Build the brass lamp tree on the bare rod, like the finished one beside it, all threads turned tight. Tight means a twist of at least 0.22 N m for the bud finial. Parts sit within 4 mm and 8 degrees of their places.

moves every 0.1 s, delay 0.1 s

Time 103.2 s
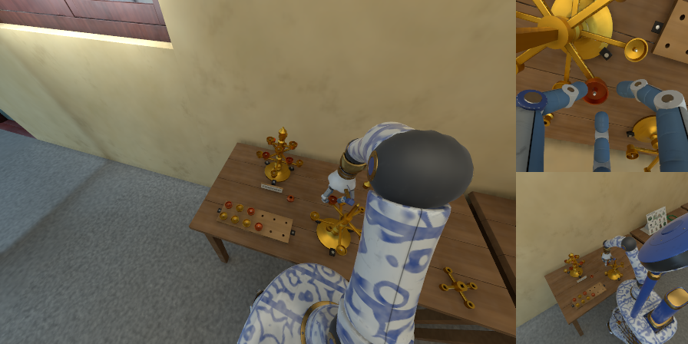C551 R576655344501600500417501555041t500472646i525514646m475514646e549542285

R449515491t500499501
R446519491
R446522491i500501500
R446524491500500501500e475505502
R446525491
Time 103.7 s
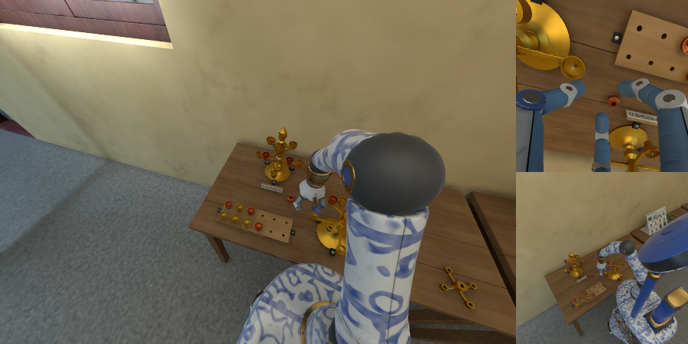C551 R549662340502600499417502555044t500470647i526515646m474515646e539542284

R446526491
R448526491
R448528491
R450530492
R457530493
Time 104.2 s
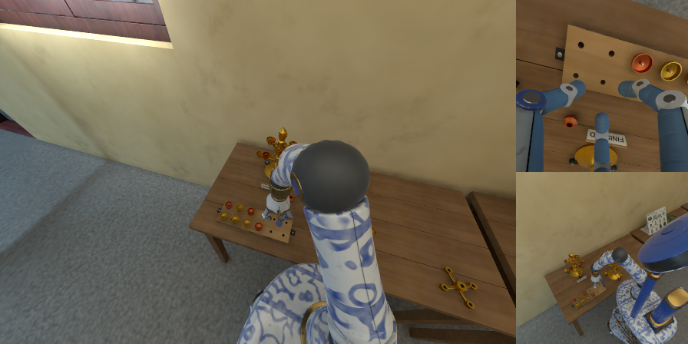C551 R520676336502600500417502555044t500470647i526515646m474515646e524549288

R467528494
R480527496
R491526499
R497524500
R500520500
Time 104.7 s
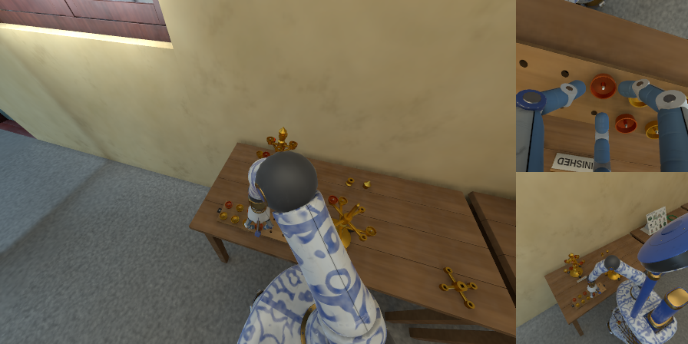C551 R505691333501600500417501555044t500470647i526515646m474515646e513559294

R501515500
R500509500
R500505499
hold
hold
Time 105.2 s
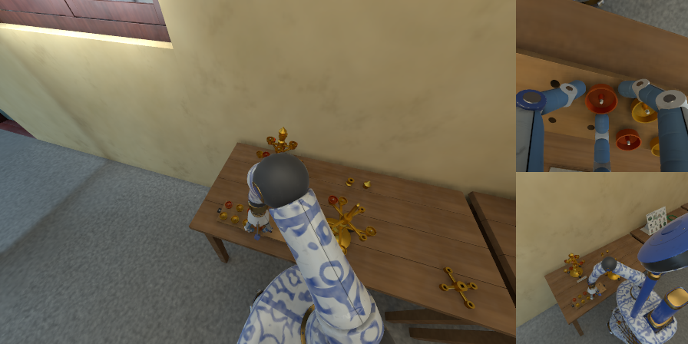C551 R504698333501600500417501555044t500470647i526515646m474515646e512564297

hold
Rt500506500i496497501m504498501
Rt500511500i491495501m509495501
Rt500503499i497498499m503498499
Rt500506497i492495496m508495496
Rt500510495i488493493m513493493
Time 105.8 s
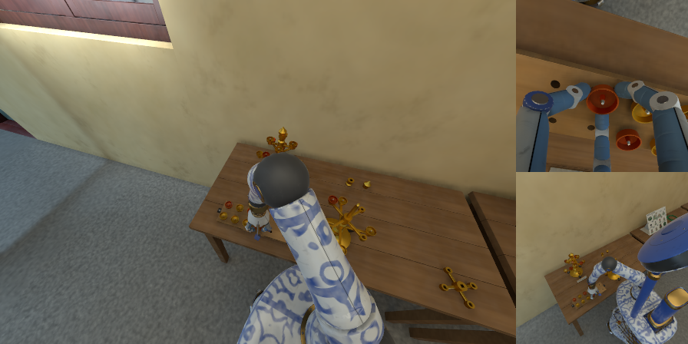C550 R504698333501600500417501555034t500476647i522513647m478513647e512563297

Rt500511496i487493494m513493494
R500498500
R500493500
R502484499e501486487
R504473497
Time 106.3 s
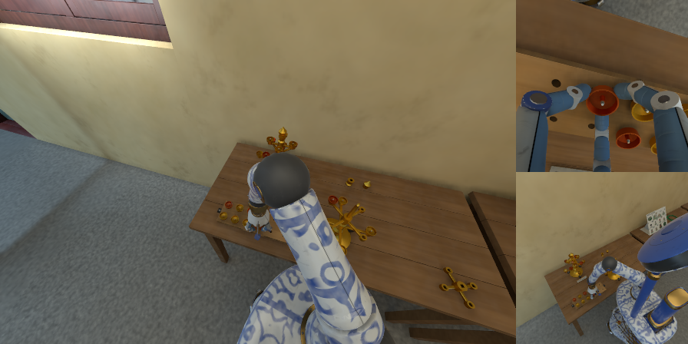C551 R505697333501600500417501555032t500477646i521512646m479512646e512562297

R509463493500501500500
R519456487
R528453482500502500500
R534453479499503500500
R538456478499504499500
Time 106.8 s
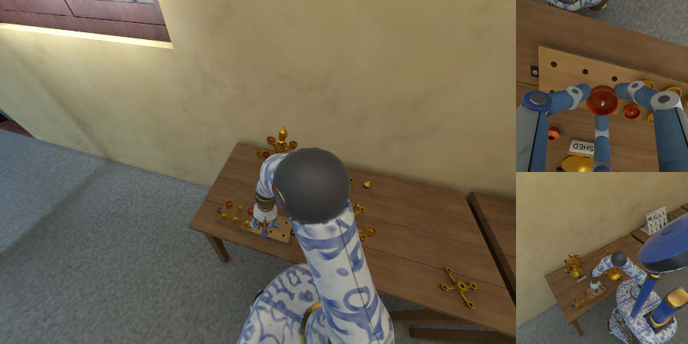C551 R512676328500600501418500557032t500477646i521512646m479512646e521546282

R542460479499505499500
R545462479499505499500
R548464480499505499500
R550469482500506499500
R553472484500506499500
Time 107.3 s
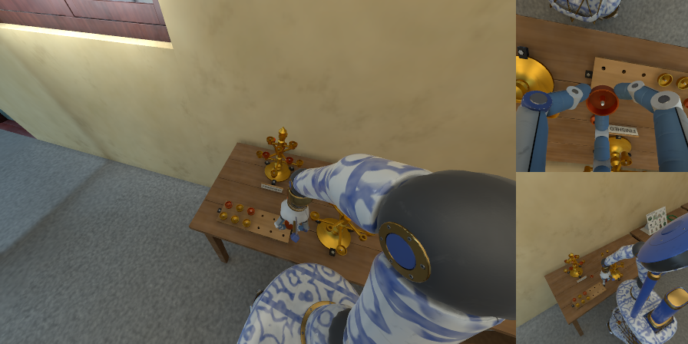C550 R534653316500600500423500563032t500477646i521512646m479512646e540532260

R556475485499506499500
R558479487499505499500
R560484490499505499500
R562489493499505499500
R562497496499504499500
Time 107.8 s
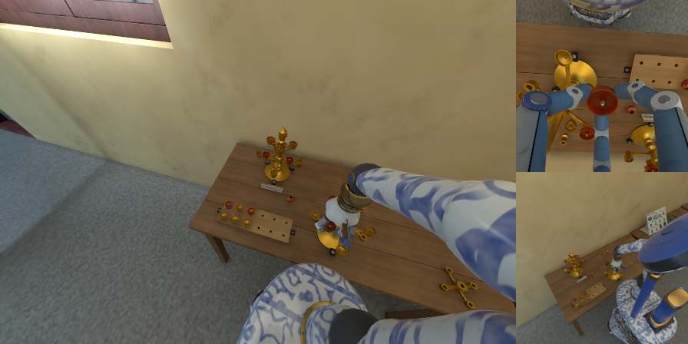C550 R564640308499600500429499571032t500477646i521512646m479512646e553530243

R561505499499504499500
R554513501500503498500
R545520503500502498500e492506545
R531523503
R518524503
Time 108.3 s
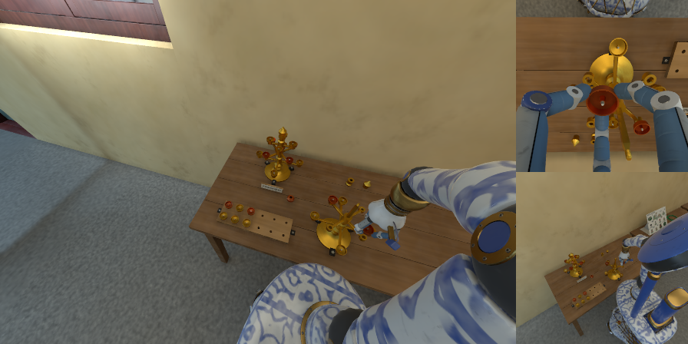C550 R593643306499600499434500575032t500477646i521512646m479512646e552532258

R509520501
R503514501
R501508500
R501504500
hold
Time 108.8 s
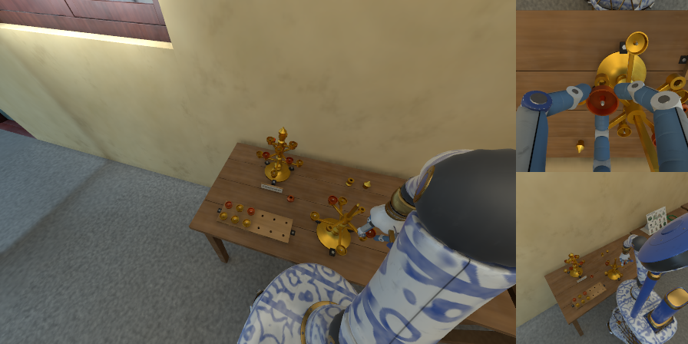C551 R598652307500600499434501575032t500477646i521512646m479512646e552535269

hold
R500506500500500499500
R500511501
R500513501500500499500
R500513500
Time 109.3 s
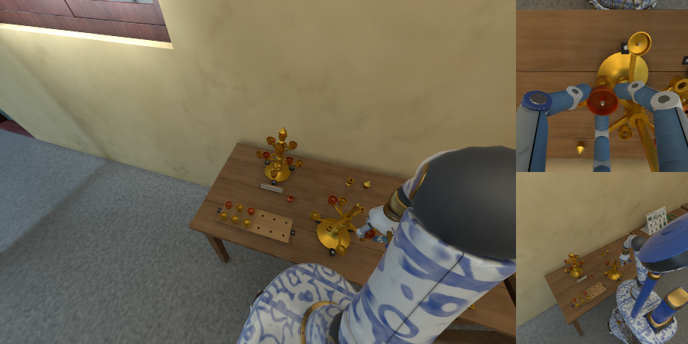C550 R598654307501600499434501575032t500477646i521512646m479512646e552536271

R500512500
R500511500
R500509500
R500507500
hold
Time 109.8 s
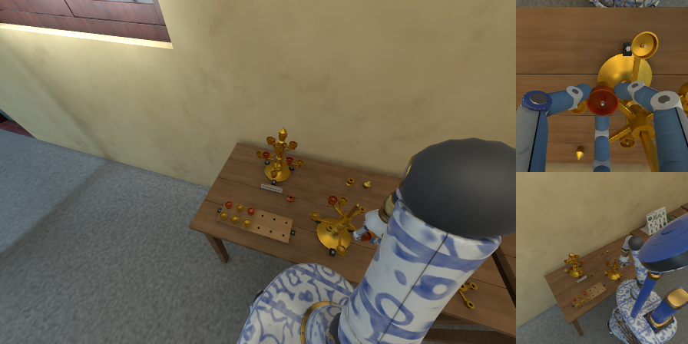C551 R598660307502600499434502575032t500477646i521512646m479512646e553538276

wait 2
Rt500505498i494497498m507497498
Rt500501500i499500500m501500500
Rt500499500i501500500m499500500
R500500500t500498500i501501500m499500500
R500496500t500498500i502501500m498501500
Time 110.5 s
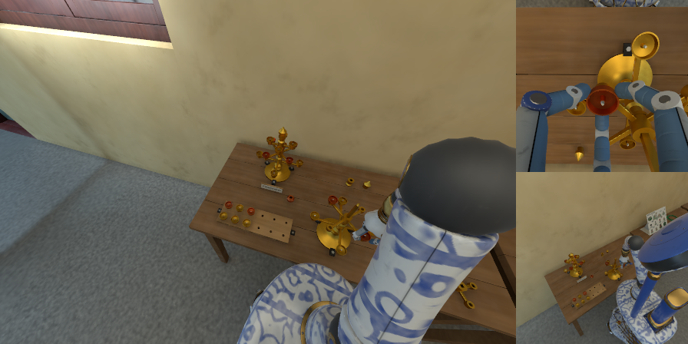C551 R598660307502600499434502575034t500476646i522513646m478513646e553538276

R500492500t500497500i502501500m498501500
R497488499
R491487497t500497500i502501500m499501500
R479491494m499501500
R467496492500499500500t500498500m499501500
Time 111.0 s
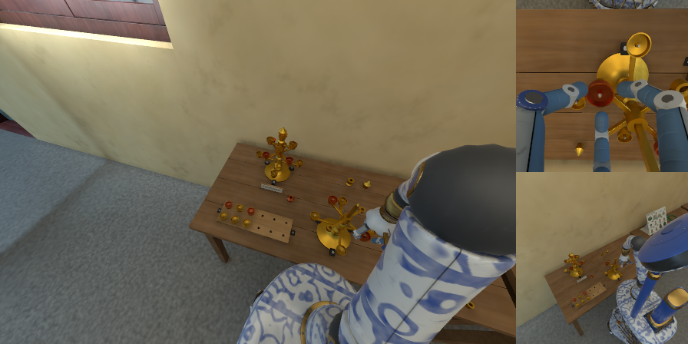C551 R597655306502600499434502575041t500472646i524514646m475514646e551535270

R454500493500497500500m499501500
R446504494500496501500
R442507497499494501500
R441509502499493501500i501500500
R441510506500492501500
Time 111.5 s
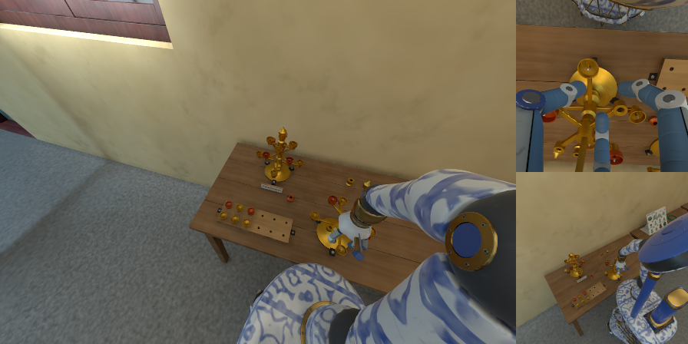C550 R571655304502600500430502571044t500470646i525515646m474515646e548531256

R441512510500491501500
R442513514500490502500e473506516
R444514519500490502500
R446515524500490501500
R448517527500490501500
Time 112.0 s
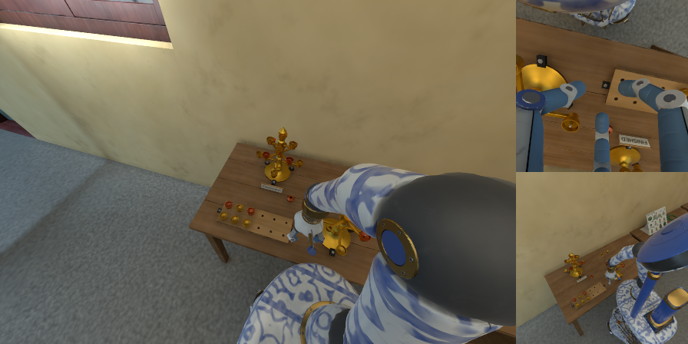C551 R540661311502600499419502558044t500470646i526515646m474515646e536534263

R449518531500490502500
R452519534501490502500
R455520538501490502500
R458521540500491502500e473527528
R461524543500493502500
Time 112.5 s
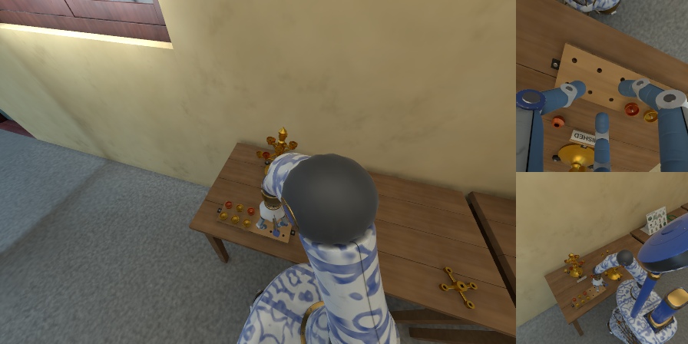C550 R514670328502600500409502542044t500470646i526515646m474515646e519544278

R465527543501494501500
R472530541501496501500
R478532536501497501500
R487533524
R494532512
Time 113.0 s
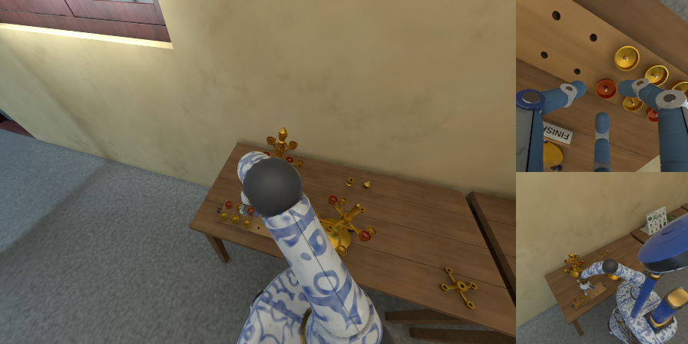C551 R497684350502600499406502533044t500470646i526515646m474515646e507564294

R499527505
R501523502
R501517501
R500510501
R500505500
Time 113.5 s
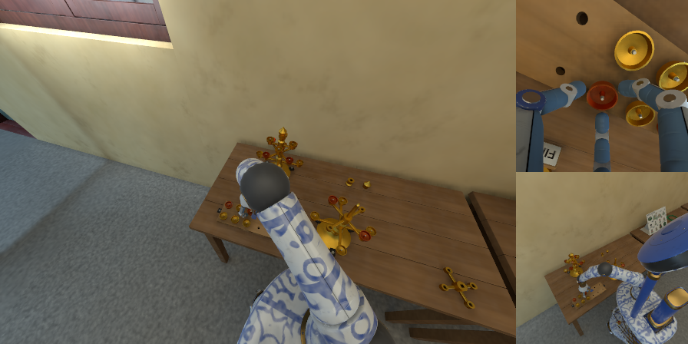C551 R496697353501600500405501532044t500470646i526515646m474515646e506573301

hold
hold
hold
Rt500505500i496498500m505497500
Rt500510500i491495500m509494500
Rt500502499i497498499m503498499
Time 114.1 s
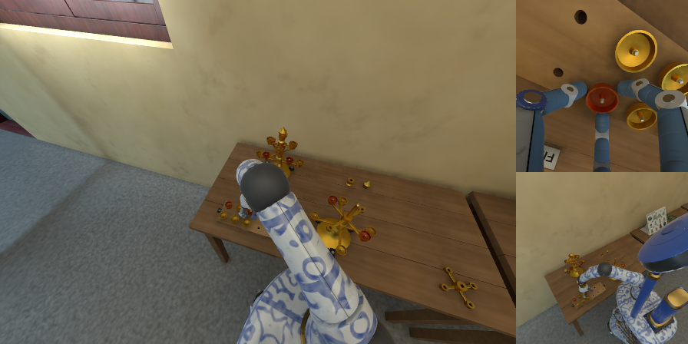C551 R496698353501600500405501532039t500473646i525514646m476514647e506574301

Rt500505498i493496497m507496497
Rt500509496i488493494m511494494
Ri487493495m512494495
R500498500t500509497
R500493500t500507497i490493496m509495496e499493495
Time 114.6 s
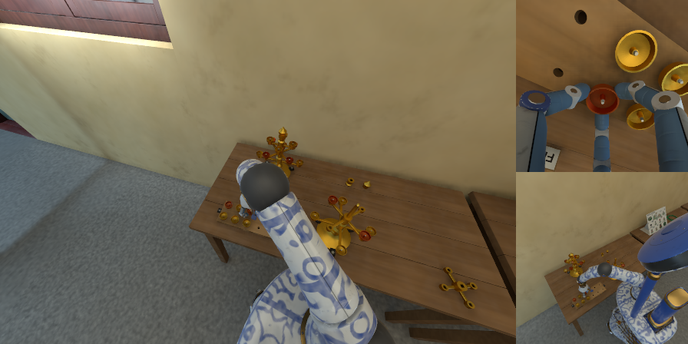C551 R496698353501600500405501532032t500476646i521513646m480511645e506574301

R502486499t500505498i493494497m506497498e500488492
R506479497e504482489
R515473493t500506497i492494496m507497497
R527469488t500508497i490494496m509496496
R538466483t500509497i489493495m510495496
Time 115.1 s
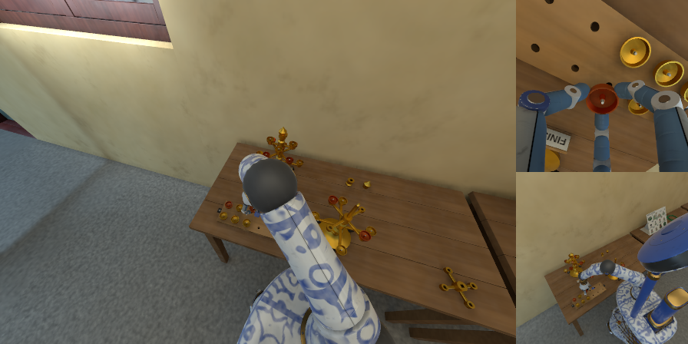C551 R500687351501600500405501532033t500475645i522512646m480511646e508566297

R546466479i488492495m511494496
R550467477
R552468476
R552470476m510495495e529471472
R553471476e528474471
